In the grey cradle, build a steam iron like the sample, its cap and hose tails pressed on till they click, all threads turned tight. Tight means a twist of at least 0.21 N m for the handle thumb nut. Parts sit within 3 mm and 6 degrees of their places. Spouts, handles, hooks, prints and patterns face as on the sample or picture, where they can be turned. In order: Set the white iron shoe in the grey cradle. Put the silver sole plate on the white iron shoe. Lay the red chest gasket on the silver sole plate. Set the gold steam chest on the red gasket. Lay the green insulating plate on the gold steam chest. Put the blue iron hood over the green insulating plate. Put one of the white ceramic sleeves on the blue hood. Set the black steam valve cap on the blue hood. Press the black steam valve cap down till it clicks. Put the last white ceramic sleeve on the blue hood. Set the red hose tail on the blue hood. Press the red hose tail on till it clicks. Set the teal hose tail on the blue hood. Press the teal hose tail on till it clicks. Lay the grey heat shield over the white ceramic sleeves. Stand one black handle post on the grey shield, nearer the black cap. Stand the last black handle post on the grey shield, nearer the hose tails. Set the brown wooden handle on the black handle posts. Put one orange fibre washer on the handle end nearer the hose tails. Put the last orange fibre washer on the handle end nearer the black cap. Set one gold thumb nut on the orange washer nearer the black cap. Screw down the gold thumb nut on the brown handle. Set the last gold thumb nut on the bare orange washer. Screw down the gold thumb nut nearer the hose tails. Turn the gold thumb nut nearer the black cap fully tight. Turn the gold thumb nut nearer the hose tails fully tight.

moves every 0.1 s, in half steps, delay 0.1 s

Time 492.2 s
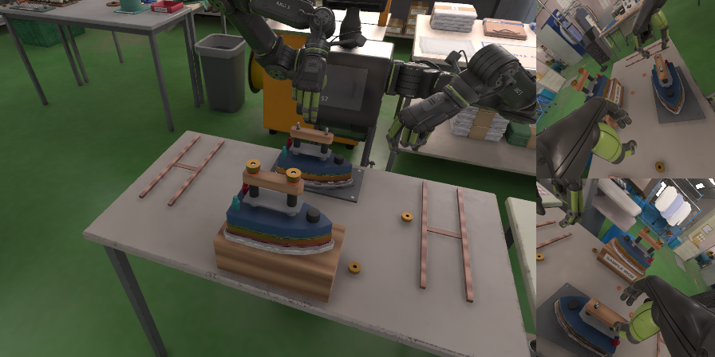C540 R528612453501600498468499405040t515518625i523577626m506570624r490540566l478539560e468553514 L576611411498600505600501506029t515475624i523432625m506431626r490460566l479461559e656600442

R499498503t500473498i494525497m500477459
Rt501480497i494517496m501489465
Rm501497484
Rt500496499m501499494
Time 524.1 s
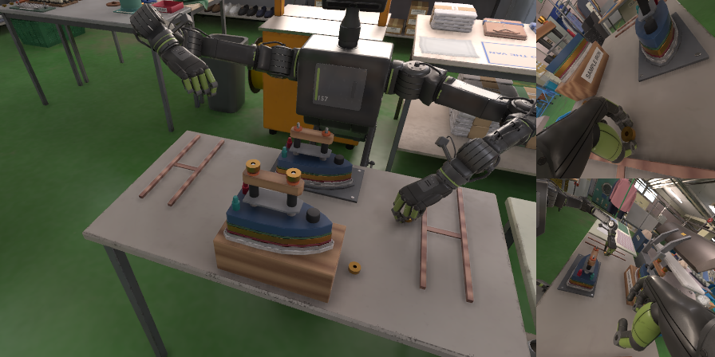C540 R456603458519598495576482438020t516522606i517571607m506544574r490541566l478539559e432595537 L589663406499600499599502513022t515475625i524438626m507437626r490460566l479461560e672618455

Lt502480494i499508497m499507496r500500497l501500497
Lt502479494i498509497m499509496
Lt501480494i498511497m499510496r500500497l501499497
Lr500500497
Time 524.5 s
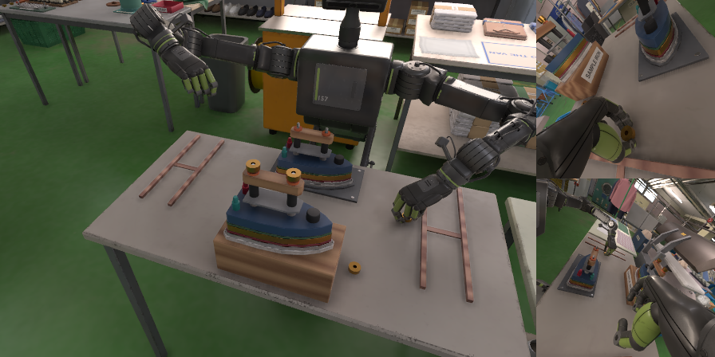C540 R456603457519598495576482438020t516522606i517571607m506544574r490541566l478539559e432595537 L589663406499600499599501513019t516472624i524438625m506438625r490460563l479461557e672618455

Lr500500497l500500498
Lt501483496i499509497m500508497r500500497l500500498
L501490502t501487497i499508498m500506498l500500498
L501478502r500499497l500499498e498486497
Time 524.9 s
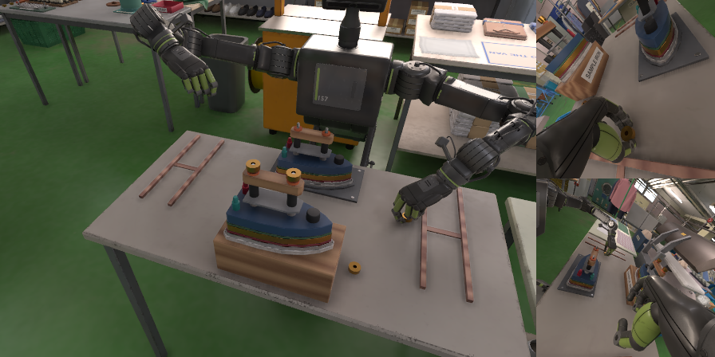C540 R456603457519598495576482438020t516522606i517571607m506544574r490541566l478539559e432595537 L589663406499600499599501513019t515473624i524438625m506438625r490460560l479460554e672618455

L501458502l500499498
L501436502t500486496l500499498
L496420505499498498500r499499498
L485406511499492498500t501485496i498508497m500507497l500499499
